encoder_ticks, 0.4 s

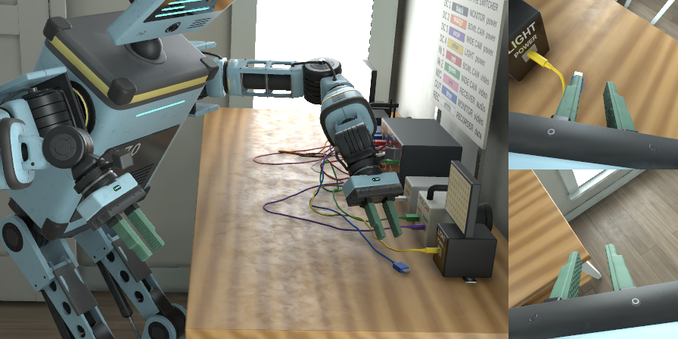R joints 145 97 -105 129 -105 58 27, 481 -417 153, 69 13 -71, 18 -98 0, 32. L joints 126 25 -106 81 -109 34 38, 712 49 76, 61 -42 -67, -56 -83 2, 29. Torso joints 351. Base. Camera 1195 -1283 679, -49 81 -33, 85 53 4
3701,3148,856,3519,856,2707,2352,32,3483,2329,839,2967,803,2432,2476,29,351,0,0,2048

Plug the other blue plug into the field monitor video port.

3701,3148,857,3520,856,2708,2352,32,3411,2284,840,2939,511,2445,2783,29,351,0,0,2048
